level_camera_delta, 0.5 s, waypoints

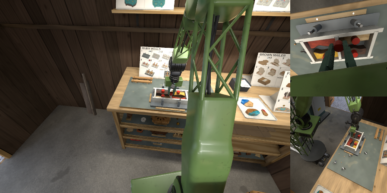R 191 579 666, -1 100 0, -100 -1 0, 24. Base. Camera 1534, 0 67 74, 100 0 0

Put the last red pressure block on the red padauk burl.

R565511501500514500476 B500500500
